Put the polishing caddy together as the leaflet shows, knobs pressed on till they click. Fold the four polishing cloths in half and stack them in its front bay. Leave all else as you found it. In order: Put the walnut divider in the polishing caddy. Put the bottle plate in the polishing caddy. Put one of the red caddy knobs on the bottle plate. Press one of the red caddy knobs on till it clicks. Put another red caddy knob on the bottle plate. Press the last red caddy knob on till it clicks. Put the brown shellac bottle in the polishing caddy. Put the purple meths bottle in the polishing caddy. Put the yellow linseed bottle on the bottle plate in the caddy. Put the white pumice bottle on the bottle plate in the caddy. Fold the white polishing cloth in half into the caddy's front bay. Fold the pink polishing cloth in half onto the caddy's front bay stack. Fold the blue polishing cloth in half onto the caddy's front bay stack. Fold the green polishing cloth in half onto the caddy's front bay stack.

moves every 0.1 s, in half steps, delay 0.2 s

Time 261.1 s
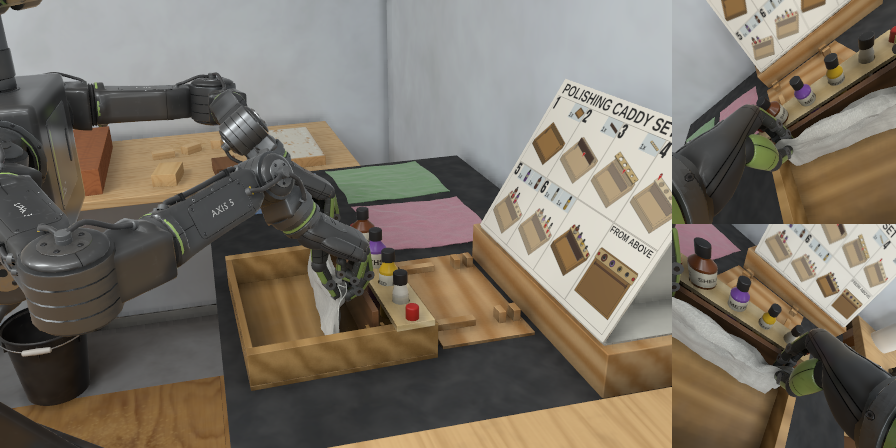C522 R495621483498600506597500525000t515539623i524553625m506555624r490543556l478541551e429576410 L484620531501600495402500478000t515459623i524446626m506445623r490457556l478458551e434574602

R489506500 L489506500
R489504500 L489506500
R488504498 L488506498
R490504498 L488504498
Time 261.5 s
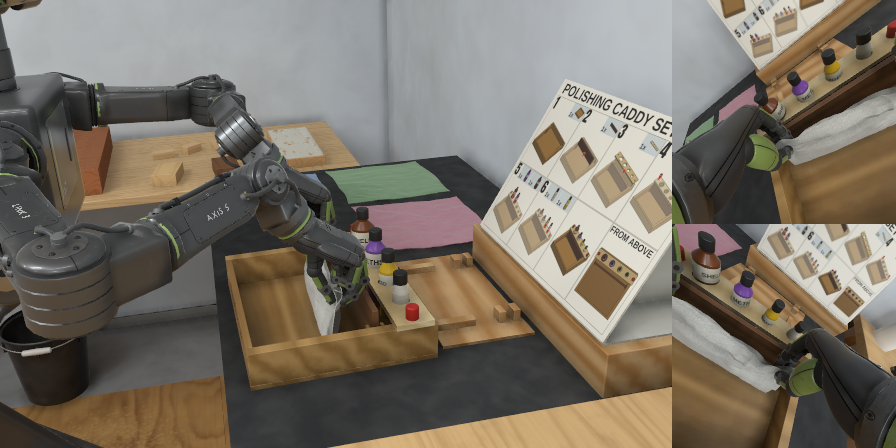C522 R493623483498600506597500525000t515539623i524553625m506555624r490543556l478541551e428576409 L483622531501600495402500478000t515459623i524446626m506445623r490457556l478458551e434574602

R491504499 L488504498
R489504500 L489504500
R488506498 L489506500
R488506498 L489506500
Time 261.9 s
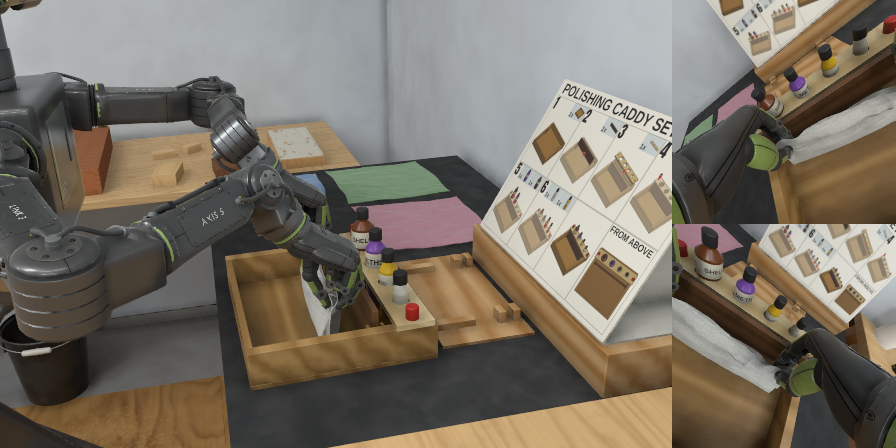C522 R492624482498600506597500525000t515539623i524553625m506555624r490543556l478541551e427576408 L481623531501600495402500478000t515459623i524446626m506445623r490457556l478458551e434575602

R489504500 L488504498
R489504500 L488504498
R488504498 L488506498
R488504498 L489506500
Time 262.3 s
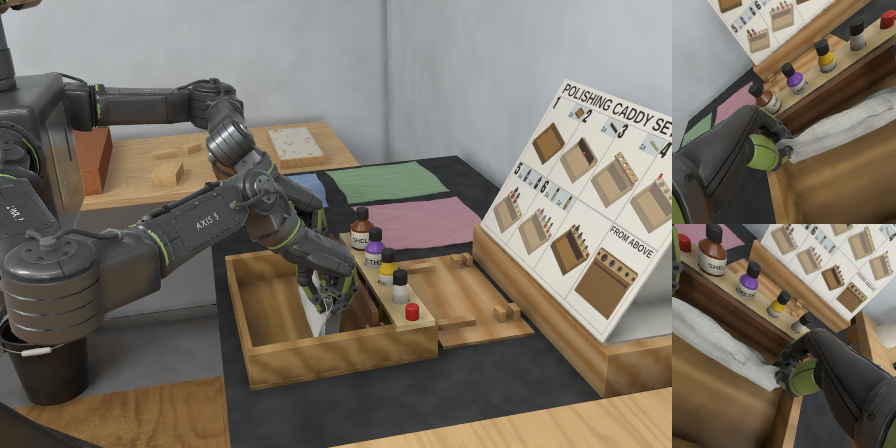C522 R490626482498600506597500525000t515539623i524553625m506555624r490543556l478541551e425576407 L479625530501600495403500478000t515459623i524446626m506445623r490457556l478458551e434576602

R489504500 L489504500
R489504500 L489504500
R489504500 L488506498
R488506498 L488506498
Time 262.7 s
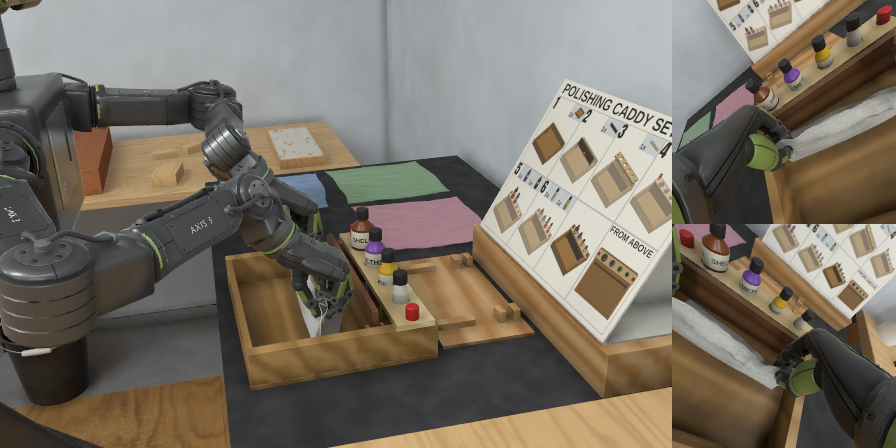C522 R488627481498600506597500525000t515539623i524553625m506555624r490543556l478541551e424577407 L477626530501600495402500478000t515459623i524446626m506445623r490457556l478458551e434577602

R488506498 L488504498
R488504498 L489504500
R489504500 L489504500e498512501
R489506500 L489506500
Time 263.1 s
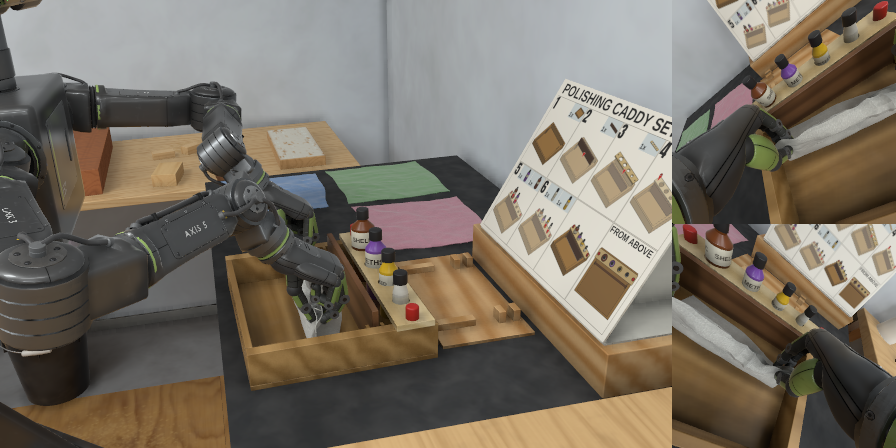C522 R486629481498600506597500525000t515539623i524553625m506555624r490543556l478541551e423577406 L475628529501600495402500478000t515459623i524446626m506445623r490457556l478458551e433578602

R489506500 L490506498
R488504498 L490504498
R490504498499500498500 L488504498
R490504498 L487506501
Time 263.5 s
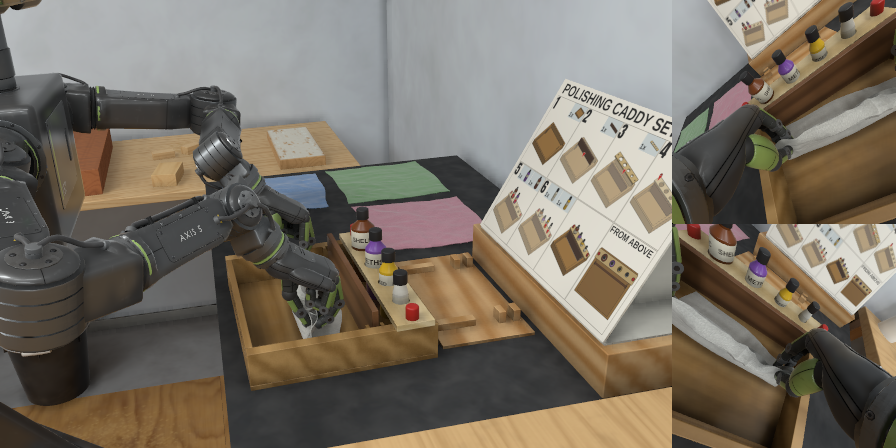C522 R484631480498600506597500525000t515539623i524553625m506555624r490543556l478541551e421577405 L473629529501600495403500478000t515459623i524446626m506445623r490457556l478458551e433580602

R489504500 L489506500
R489504500 L489504500
R489506500 L488504498
R488506498 L489506500
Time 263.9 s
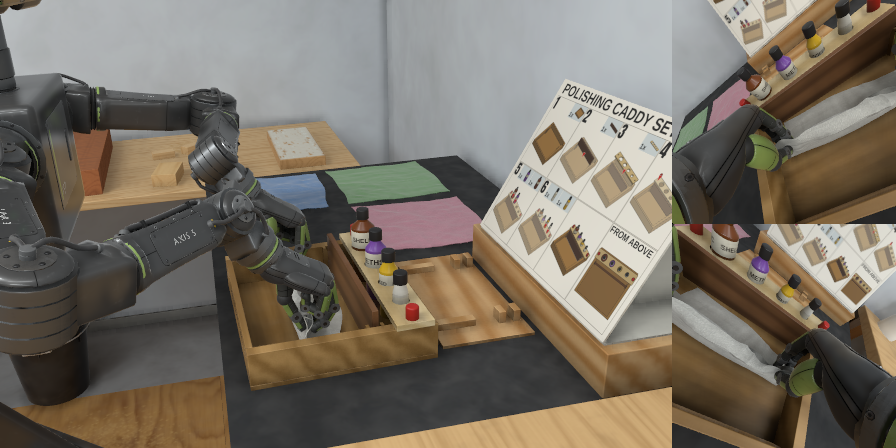C522 R482632480499600506597500525000t515539623i524553625m506555624r490543556l478541551e420577404 L471631528501600495403500478000t515459623i524446626m506445623r490457556l478458551e433581602

R488504498 L489506500
R488504498 L489504500
R489504500 L488504498
R489504500 L488504498
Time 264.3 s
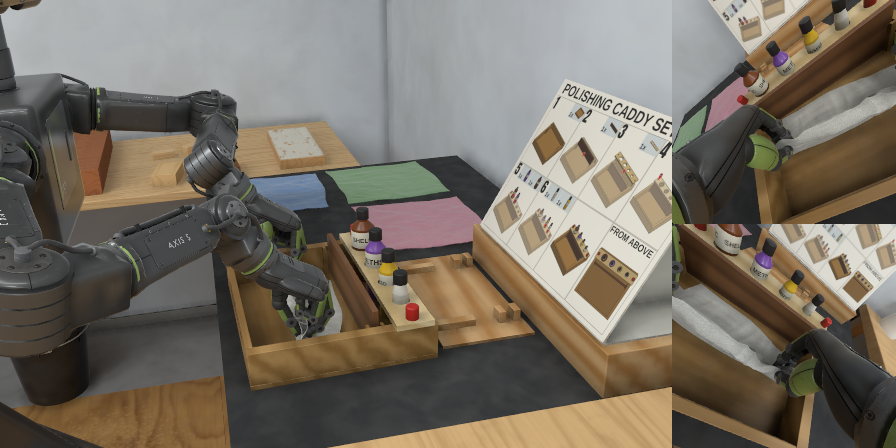C522 R480634479499600506597500525000t515539623i524553625m506555624r490543556l478541551e419577403 L469632528501600495403500478000t516459623i524446626m506445623r490457556l478458551e433582602

R488504498 L490504498
R488506498 L488506498
R491506499 L489506500500502500500
R491504499 L489506500
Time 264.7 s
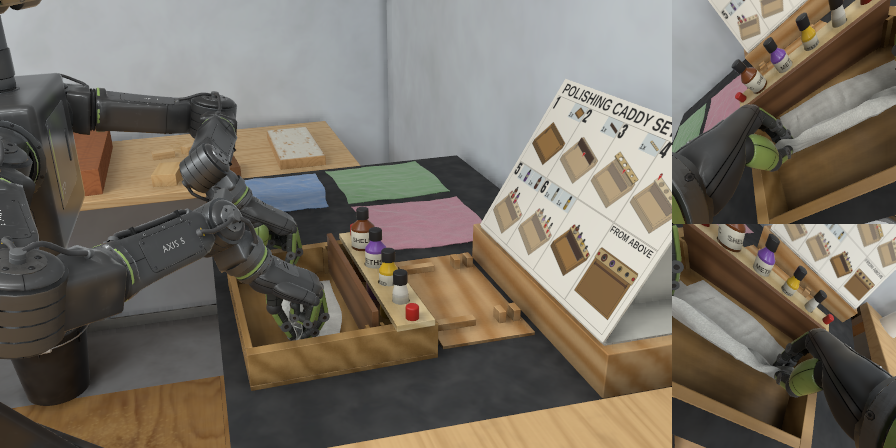C522 R478635479499600506597500525000t515539623i524553625m506555624r490543556l478541551e418577403 L467634527501600495403500478000t516459623i524446626m506445623r490457556l478458551e433583601

R488504498 L489506500
R488506498 L488506498
R488506498 L488504498
R489504500 L491504499
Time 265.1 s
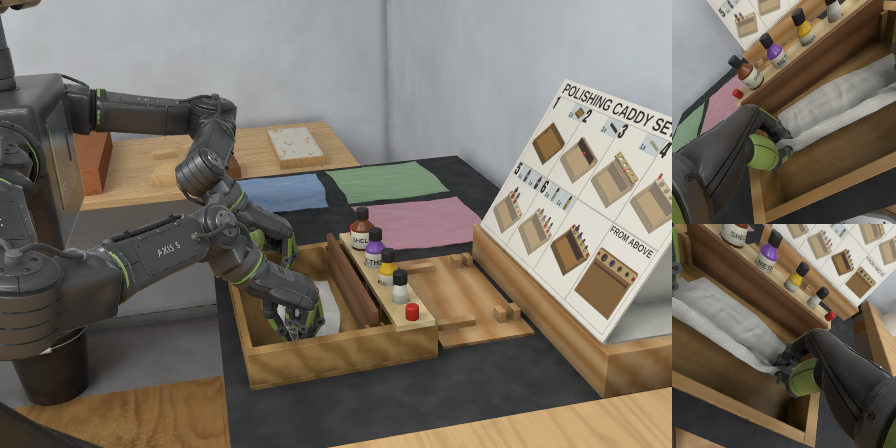C522 R476637478499600506597500525000t515539623i524553625m506555624r490543556l478541551e417577402 L465636527501600495402500479000t516459623i524446626m506445623r490457556l478458551e433584601

R491504499 L492502501
R494502501 L494502501
hold
hold
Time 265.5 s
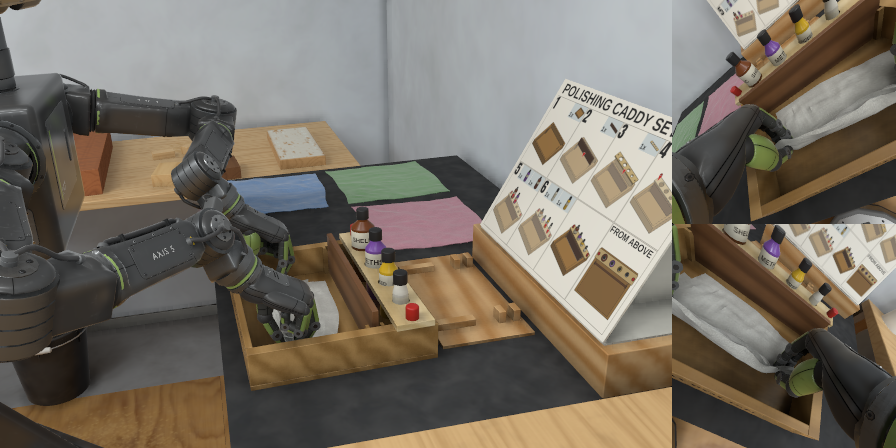C522 R475638478499600506597500525000t515539623i524552625m506555624r490543556l478541551e416577402 L464637526501600495402500479000t516459623i524446626m506445623r490457556l478458551e433584601

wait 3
Rt501507498i498496499m500499500r500500501l500500501 Lt501494498i498505498m500501500r500501501l501501501
Rt500499500i499503500m501504501r500500504l501499504 Lt500502500i499498499m501496501r500501502l501502503
Rt500492501i500509500m501507501r500499506l501498507 Lt500510502i500492500m501493502r500502505l501503505
Rt500491501i500510500m501508501r500498508l500499504 Lt500511502i500491500m501493502r500502508l500502506
Ri500508500m500505501 Lt500509501r500501507
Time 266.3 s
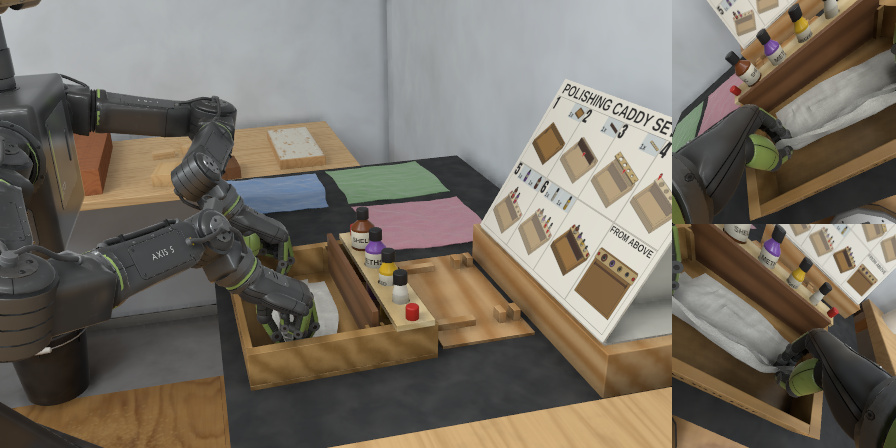C522 R475638478499600506597500525002t515539623i523554625m506557624r490543559l479541554e416577402 L464637526501600495402500479001t515460623i523445625m506442624r490458558l479460553e433584601

Rr500498503l500500502 Lm500498500l500499503
Rr500499501l501499503 Lt500501500r500500502l501500502
Rr500500501
hold
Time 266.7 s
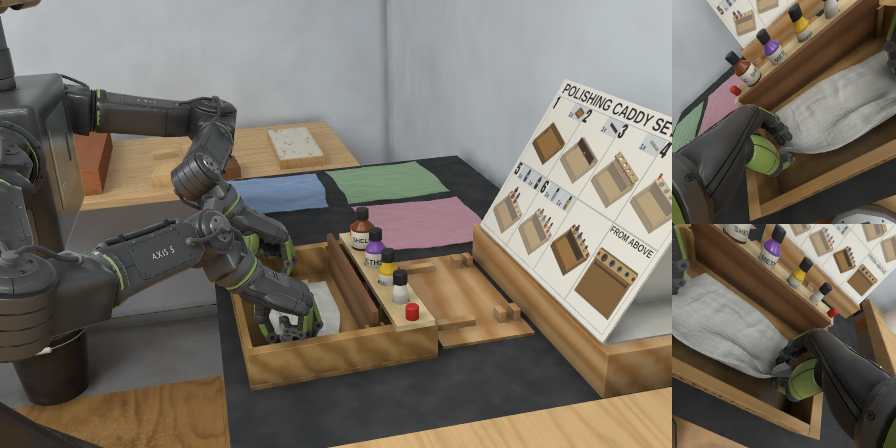C522 R475638478499600506597500525018t515530624i524563625m506564625r490540565l478540558e416577402 L464637526501600495402500479018t515470624i524437625m507437626r490460566l478461559e433584601

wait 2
R496498502 L496498502
R494498501 L494498501
R491498499 L489498500
R488498498 L488498498
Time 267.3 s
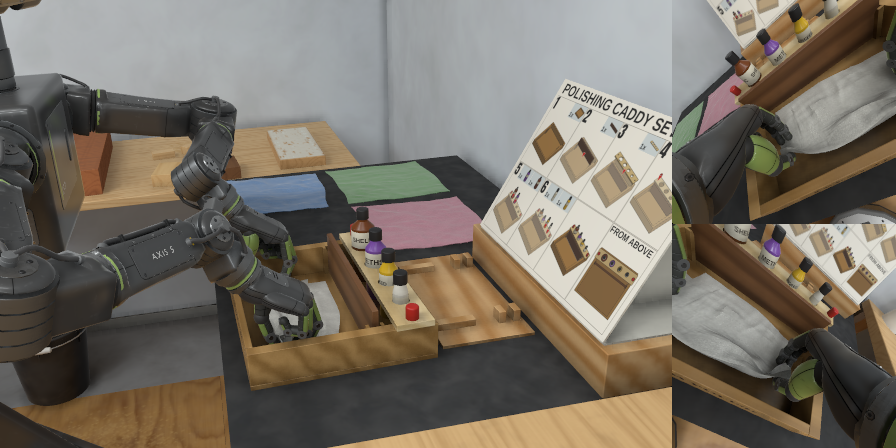C522 R474638478499600506597500525019t515530624i523564625m506564625r490540566l479539560e415577402 L464637526501600495402500479018t515470625i524436625m507437625r490460566l479461560e433584601

R488500498 L488500498
R488500498i500501500 L488500498
R488498498t501505499i500498500m500497499r500500499l500500499 L487500499
R488498498t501510498i499496499m500495498r500500497l500500497 L487498499
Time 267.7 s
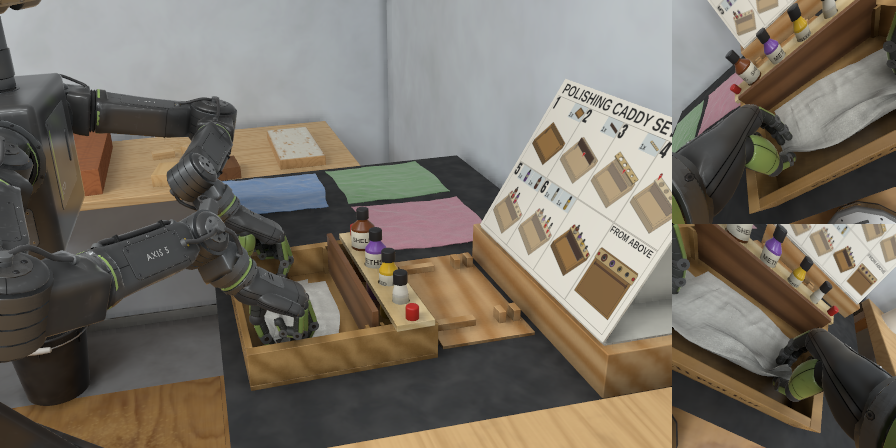C522 R473638478499600506597500525019t515530624i523564625m506564625r490540566l479539560e414577401 L462637526501600495402500478018t515470625i524436625m507437625r490460566l479461560e433585601

R489498500t501513496i499494498m500493497l501500497 L488498498
R489498500t501509498m500496499r500500497 L491500499
Rt500501500i500499500m500499500r500500497l501501497 L494500501
R496498500t500496502i501501501m500501501
